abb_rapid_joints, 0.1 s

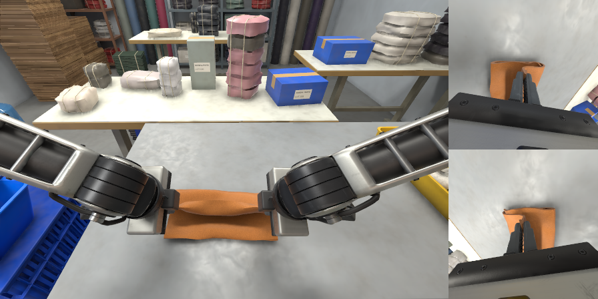R joints 105 35 -119 136 -124 70 19, 366 -101 800, 43 6 -90, -90 0 -43, 4. L joints 111 37 -126 137 -125 65 19, 370 122 801, 44 -6 -89, 90 0 44, 4. Torso joints 292. Base. Head 0 40. Camera 125 0 1175, 76 0 -65, 0 -100 0
T_ROB_R: MoveAbsJ [105.0,34.8,-119.1,135.7,-123.6,70.0,18.6], vmax, fine, tool0;
T_ROB_R: g_MoveTo 4.3;
T_ROB_L: MoveAbsJ [111.0,37.1,-126.2,137.2,-124.9,64.8,18.8], vmax, fine, tool0;
T_ROB_L: g_MoveTo 4.2;
Set_torso [292.1];
Set_base [0.0,0.0,0.0];
Set_head [0.0,40.2];

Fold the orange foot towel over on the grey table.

T_ROB_R: MoveAbsJ [101.6,33.4,-121.4,137.4,-131.7,72.2,23.9], vmax, fine, tool0;
T_ROB_R: g_MoveTo 0.0;
T_ROB_L: MoveAbsJ [107.6,35.9,-128.2,138.7,-132.8,66.8,24.1], vmax, fine, tool0;
T_ROB_L: g_MoveTo 1.8;
Set_base [-0.1,0.0,0.0];
Set_head [0.0,40.1];
